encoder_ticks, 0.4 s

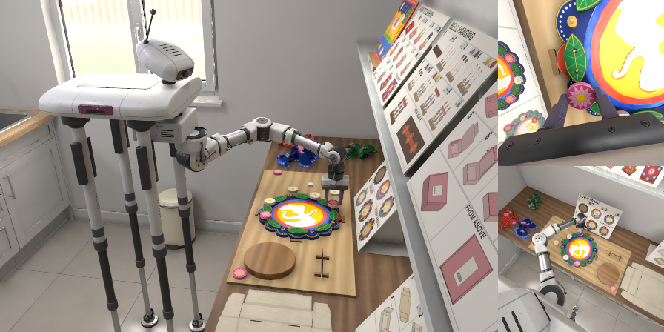R joints -54 96 100 81 -97 -81 56, 815 144 63, 0 0 -100, -99 -13 0, 49. Torso joints 646. Base. Camera 774 -1497 1005, -18 89 -43, 98 19 -2
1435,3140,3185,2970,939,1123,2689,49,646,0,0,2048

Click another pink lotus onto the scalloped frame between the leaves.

1435,3138,3185,2971,941,1124,2687,39,646,0,0,2048
